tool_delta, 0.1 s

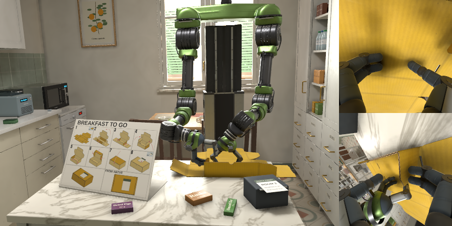R 170 452 1270, 63 76 -16, -68 64 37, 49, tips 0 -33 130, 12 32 131, -12 33 131. L 248 518 1339, -2 100 0, -100 -2 5, 48, tips 0 33 130, 12 -32 131, -12 -33 130. Base. Camera 1381, -1 18 98, 100 4 0

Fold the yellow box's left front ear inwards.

R498474527495504518499t500500500i500500500m500499500 L498499512498499500501t500499500i500495504m500502504
